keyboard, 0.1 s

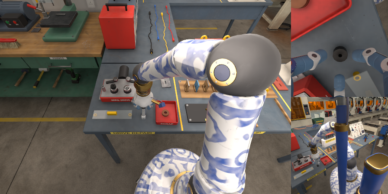R -9 611 369, 0 100 0, -86 0 -50, 43, tips 0 -29 147, 26 15 147, -25 15 146. Base. Camera 1522, 0 80 59, 100 0 0

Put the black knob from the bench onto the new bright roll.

> f6 w1 x1 thumb 0 1 0 index -1 -1 0
